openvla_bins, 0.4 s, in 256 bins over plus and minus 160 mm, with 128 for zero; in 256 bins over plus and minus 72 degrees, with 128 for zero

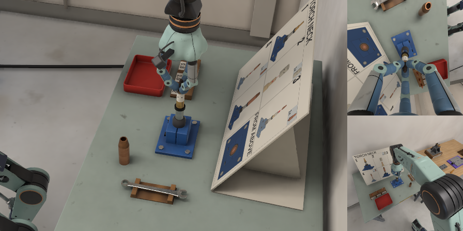R 16 -65 1164, -3 73 68, -47 -62 63, 5, tips 0 -10 147, 9 5 146, -9 6 147. Camera 907, 4 -73 -68

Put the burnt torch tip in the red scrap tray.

128 128 128 130 89 91 0 128 128 128 128 128 128 128 128 128
